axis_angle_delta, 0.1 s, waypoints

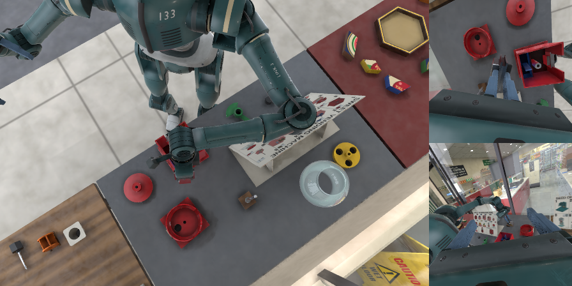R 390 -219 537, 20 98 -7, 98 -21 -8, 110. L 462 179 245, 21 -1 -98, -91 -36 -19, 12. Base. Camera 567 305 1145, -23 -6 -97, -26 97 0

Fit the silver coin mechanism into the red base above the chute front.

right position: 0.0 0.0 0.0
left position: -10.6 -9.5 -2.2; rotation: -0.11 0.42 0.90 24.6; gripper: 0.0
base: 0.0 0.0 0.0
